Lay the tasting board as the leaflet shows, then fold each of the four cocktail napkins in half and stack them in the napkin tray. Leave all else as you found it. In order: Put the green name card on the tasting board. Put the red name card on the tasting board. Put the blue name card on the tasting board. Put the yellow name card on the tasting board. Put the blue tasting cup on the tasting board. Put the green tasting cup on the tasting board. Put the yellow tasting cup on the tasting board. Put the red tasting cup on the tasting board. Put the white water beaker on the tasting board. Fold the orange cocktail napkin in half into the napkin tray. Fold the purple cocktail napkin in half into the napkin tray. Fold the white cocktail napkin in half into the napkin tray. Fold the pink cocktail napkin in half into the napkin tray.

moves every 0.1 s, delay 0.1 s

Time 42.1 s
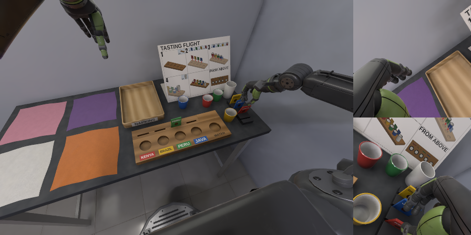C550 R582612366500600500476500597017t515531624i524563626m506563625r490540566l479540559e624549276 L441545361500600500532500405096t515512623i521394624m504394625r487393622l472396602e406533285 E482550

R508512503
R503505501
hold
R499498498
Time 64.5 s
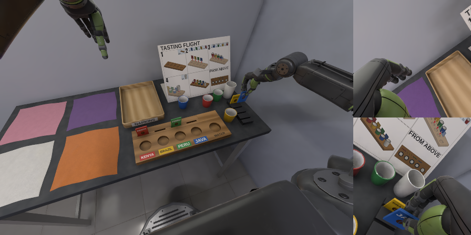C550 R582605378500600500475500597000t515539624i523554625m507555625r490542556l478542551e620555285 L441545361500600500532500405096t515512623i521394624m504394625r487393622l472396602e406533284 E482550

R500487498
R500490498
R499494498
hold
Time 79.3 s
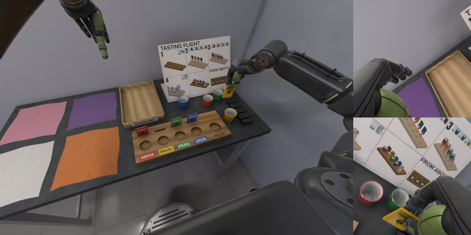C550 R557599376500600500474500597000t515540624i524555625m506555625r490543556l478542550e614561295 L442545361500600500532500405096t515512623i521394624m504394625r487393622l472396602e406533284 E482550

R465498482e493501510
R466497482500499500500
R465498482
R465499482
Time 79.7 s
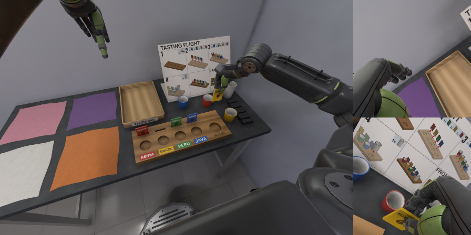C550 R542598369500600500473500596000t515540624i524555625m506555625r490543556l478542550e610561300 L442545361500600500532500405096t515512623i521394624m504394625r487393622l472396602e406533284 E482550

R465498482500499500500
R465498482
R465498482
R466499482500499500500
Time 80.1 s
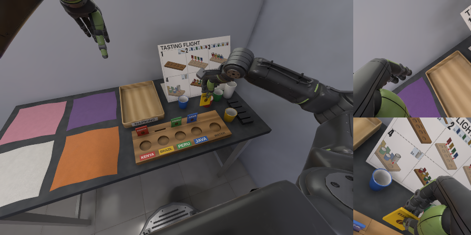C550 R527598361500600500472500596000t515540624i524555625m506555625r490543556l478542550e603565307 L442545361500600500532500405096t515512623i521394624m504394625r487393622l472396602e406533284 E482550

R466499482
R465499482
R465499482
R465498482500499500500e472503518
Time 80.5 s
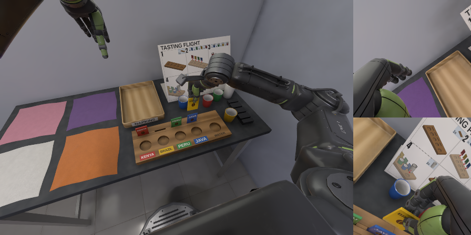C550 R512598354500600500472500596000t515540624i524555625m506555625r490543556l478542550e593568315 L442545361500600500532500405096t515512623i521394624m504394625r487393622l472396602e407533284 E482550

R465498482e471502517
R465499481500499500500e468504516
R465499481e467505515
R466499483e466505513
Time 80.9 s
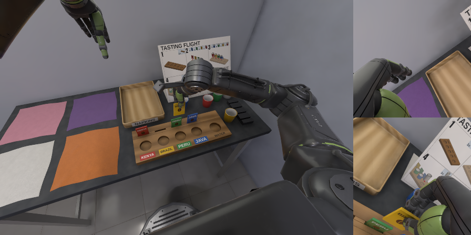C550 R497598346500600500470500595000t515540624i524555625m506555625r490543556l478542550e579570322 L442545361500600500532500405096t515512623i521394624m504394625r487393622l472396602e407533284 E482550

R465501485500499500500e465505511
R464503486e465503510
R469508488m499491496e468507506
R478515491e479509502
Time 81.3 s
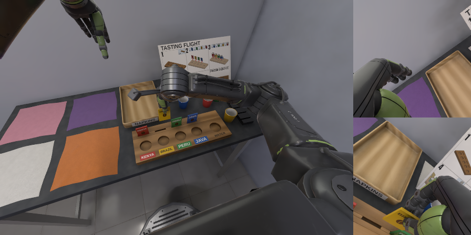C550 R482600340501600500469500595000t515540624i524555625m506555625r490543556l478542550e564572326 L442545361500600500532500405096t515512623i521394624m504394625r487393622l472396602e407533284 E482550

R487522494
R495525497
R500523499
R501517499
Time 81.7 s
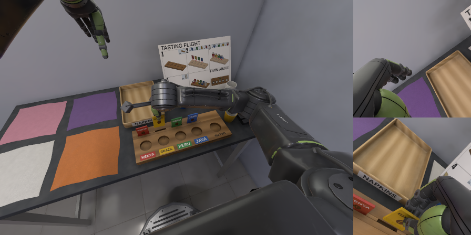C550 R479610339500600500469501595000t515540624i524555625m506555625r490543556l478542550e562577325 L442545360500600500532500405096t515512623i521394624m504394625r487393622l472396602e407533284 E482550

R500510499
R500503499
hold
hold
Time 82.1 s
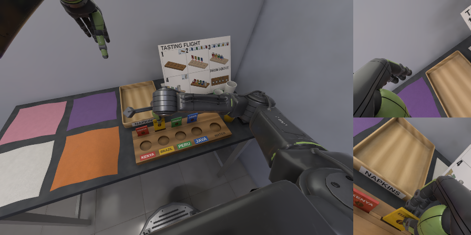C550 R479613339500600500469501595000t515540624i524555625m506555625r490543556l478542550e562579324 L442545360500600500532500405096t515512623i521394624m504394625r487393622l472396602e407533284 E482550

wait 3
R501499500
hold
hold
Rt501515495m500491495
hold
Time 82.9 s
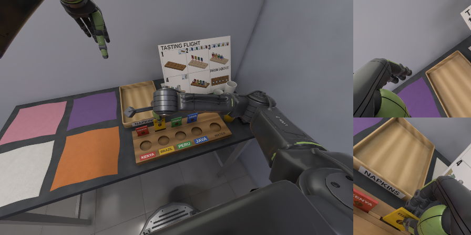C550 R479613339500600500469501595000t515540624i524555625m506555625r490543556l478542550e562578324 L442545360500600500532500405096t515512623i521394624m504394625r487393622l472396602e407533284 E482550

hold
R500500499
R500502499
R500503499
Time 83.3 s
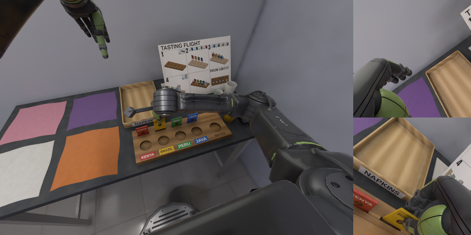C550 R479614339500600500469500595000t515539624i523554625m507554625r490543556l478542550e562579324 L442545360500600500532500405096t515512623i521394624m504394625r487393622l472396602e407533284 E482550

R500503499500499500500
R499503499
R499503499
R500503499
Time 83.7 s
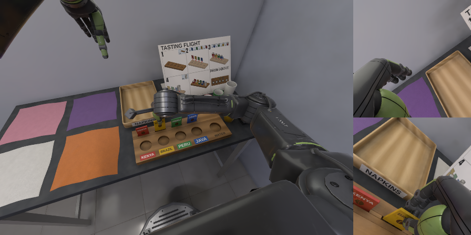C550 R479616339500600499469501595000t515539624i523554625m507554625r490543556l478542550e563580324 L442545360500600500532500405096t515512623i521394624m504394625r487393622l472396602e407533284 E482550

R500503499
R500502499
R500501499
R500501499
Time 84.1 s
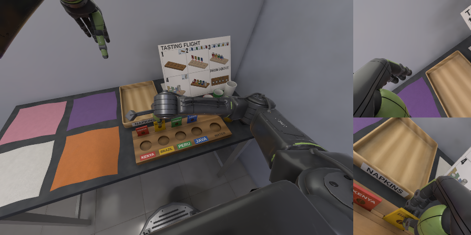C550 R479617339500600499469501595000t515539624i523554625m507554625r490543556l478542550e563580324 L442545360500600500532500405096t515512623i521394624m504394625r487393622l472396602e407533284 E482550

hold
hold
hold
R500500499
R500501499
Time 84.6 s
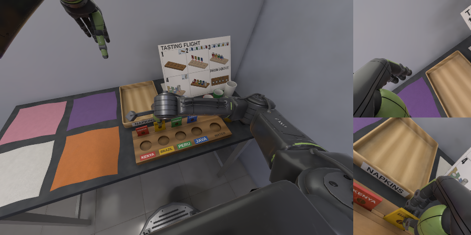C550 R479618339500600499469501595000t515539624i523554625m507554625r490543556l478542550e563581323 L442545360500600500532500405096t515512623i521394624m504394625r487393622l472396602e407533284 E482550

R500502499
R500502499
R501502499
R501502499
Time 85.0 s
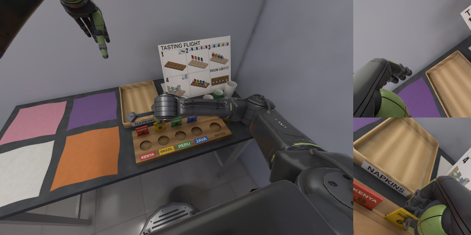C550 R479619339500600499469501595000t515539624i523554625m507554625r490543556l478542550e563581323 L442545360500600500532500405096t515512623i521394624m504394625r487393622l472396602e407533284 E482550

R500501499
hold
hold
Rt500512496i499494498m499494497
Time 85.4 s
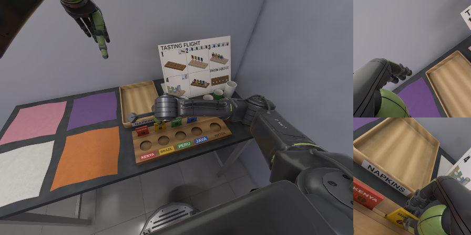C550 R479620339500600499469501595000t515539624i523554625m507554625r490543556l478542550e563582323 L442545361500600500532500405096t515512623i521394624m504394625r487393622l472396602e407533284 E482550

Rt500504499i500498499m500498499
Rt500499500i500501500m500501500
Rt500497500i500503500m500503500
Rt500495500i500505500m500505500
Rt500493500i500507500m500507500r500498504l500498504
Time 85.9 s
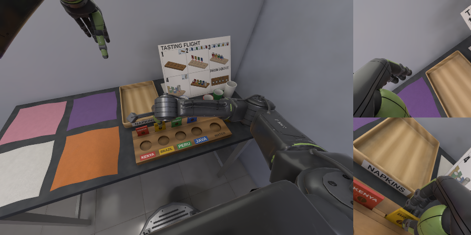C550 R479620339500600499469501595005t514537625i524557625m506557625r490543556l478542550e563582323 L442545361500600500532500405096t515512623i521394624m504394625r487393622l472396602e407533284 E482550

Rm500505500l500499503
Rt501497500i500503500r500498507l501498506
Rr500500504l501499503
Rr500500502l500500502
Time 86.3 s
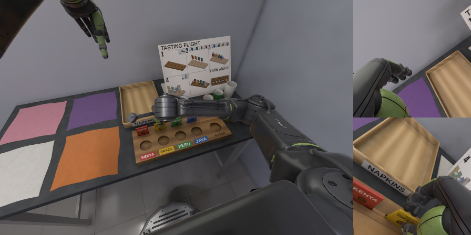C550 R479620339500600499469501595017t515531625i524563625m506563625r490541562l478540555e563582323 L442545361500600500532500405096t515512623i521394624m504394625r487393622l472396602e407533284 E482550

Rr500500502l500500502
hold
Rr500500502
Rr500500502l500500502
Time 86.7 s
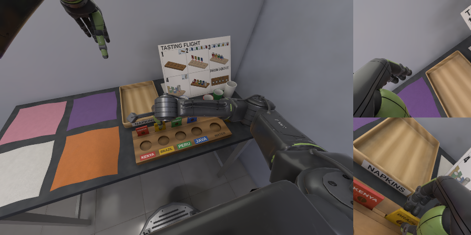C550 R479620339500600499469501595017t515531625i524563625m506563625r490541564l478539558e563582323 L442545361500600500532500405096t515512623i521394624m504394625r487393622l472396602e407533284 E482550

hold
Rr500499501
Rl501500500
hold
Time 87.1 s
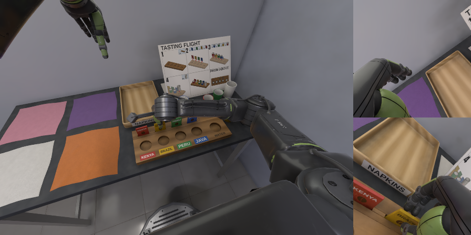C550 R479620339500600499469501595017t515531625i524563625m506563625r490540566l478539559e563582323 L442545361500600500532500405096t515512623i521394624m504394625r487393622l472396602e407533284 E482550

hold
R500492499t500498500i500502500m500502500
R500484499
R501479500
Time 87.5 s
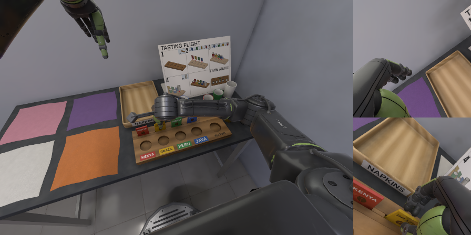C550 R479618340500600500469500595019t515530625i524564625m506564625r490540566l479539559e563580324 L442545360500600500532500405096t515512623i521394624m504394625r487393622l472396602e407533284 E482550

R503477503500499500500t500495500i500505500m500506500
R506481508500495500500t500483500i500517500m500517500
R510488514500491500500t500473500i500527500m500525500e518487500
R513493518500489500500m500521500
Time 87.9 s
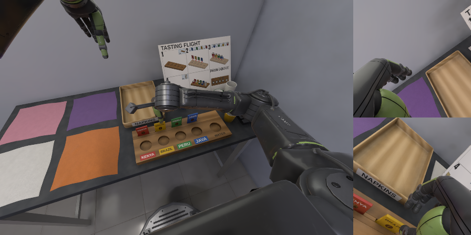C550 R481610342500600500464501593041t515519625i524575626m506575625r490540566l479539559e567575325 L442545361500600500532500405096t515512623i521394624m504394625r487393622l472396602e407533284 E482550

R514495519500489500500m500512500
R515495520500489500500
R514495520500489500500
R514496520500489501500
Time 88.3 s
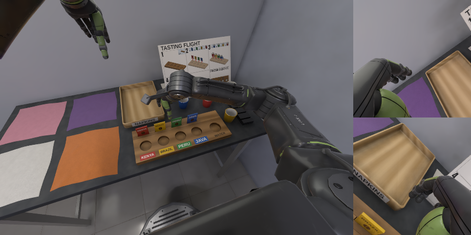C550 R487608352501600499448501586076t515501625i524592625m507592625r490540566l479539559e576572322 L442545360500600500532500405096t515512623i521394624m504394625r487393622l472396602e407533284 E482550

R514496520501489501500
R514499520501489500500
R514501520500489500500
R514504521500489500500
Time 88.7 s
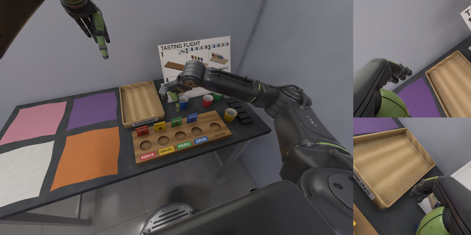C550 R493608361500600500435500576076t515501625i524592625m507592625r490540566l479539559e583571320 L442545360500600500532500405096t515512623i521394624m504394625r487393622l472396602e407533284 E482550

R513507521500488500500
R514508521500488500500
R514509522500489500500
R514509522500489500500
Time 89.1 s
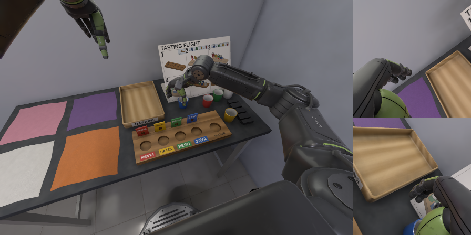C550 R499611371500600499422500563076t515501625i524592625m507592625r490540566l479539559e584571319 L442545360500600500532500405096t515512623i521394624m504394625r487393622l472396602e407533284 E482550

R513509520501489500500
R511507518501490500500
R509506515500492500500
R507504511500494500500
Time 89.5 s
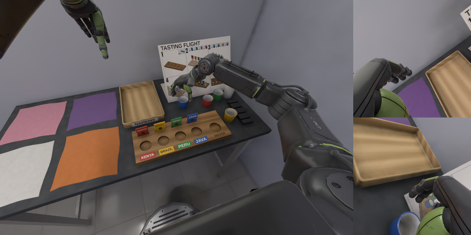C550 R505615380500600499413500550076t515501625i524592625m507592625r490540566l479539559e582572320 L442545360500600500532500405096t515512623i521394624m504394625r487393622l472396602e407533284 E482550

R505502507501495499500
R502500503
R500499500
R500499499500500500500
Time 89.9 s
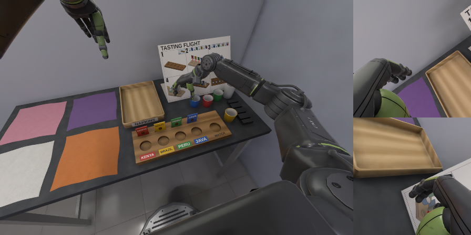C550 R507617384500600500411500545076t515501625i524592625m507592625r490540566l479539559e581572320 L442545360500600500532500405096t515512623i521394624m504394625r487393622l472396602e407533284 E482550

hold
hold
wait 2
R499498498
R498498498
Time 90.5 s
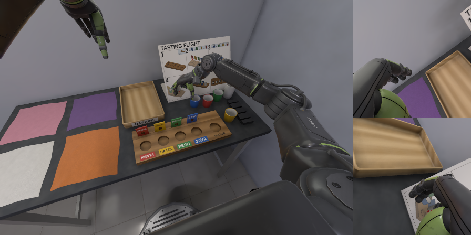C550 R507617384500600500411500545076t515501625i524592625m507592625r490540566l479539559e581573320 L442545360500600500532500405096t515512623i521394624m504394625r487393622l472396602e407533284 E482550

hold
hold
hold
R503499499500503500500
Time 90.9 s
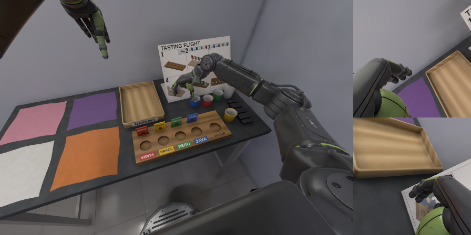C550 R506617384500600500411500545076t515501625i524592625m507592625r490540566l479539559e581573320 L442545360500600500532500405096t515512623i521394624m504394625r487393622l472396602e407533284 E482550

R506499499500506500500
R510499500500509500500
R511499500500511500500
R512499500500512500500e510496496
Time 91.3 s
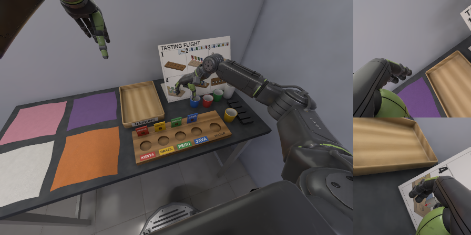C550 R511617384500600499417500556076t515501625i524592625m507592625r490540566l479539559e585572318 L442545360500600500532500405096t515512623i521394624m504394625r487393622l472396602e407533284 E482550

R512499500501513500500
R513499500501513500500
R512499500500512500500
R512500500500512500500
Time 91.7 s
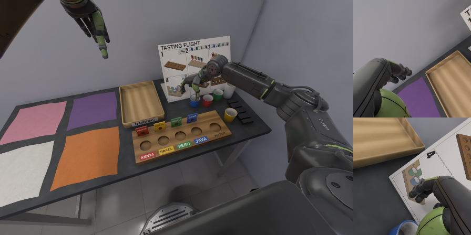C550 R516617385500600500430500571076t515501625i524592625m507592625r490540566l479539559e589571316 L442545360500600500532500405096t515512623i521394624m504394625r487393622l472396602e406533284 E482550

R512500500500512499500
R511499500500510499500
R509498500500508500500
R507499500500507500500
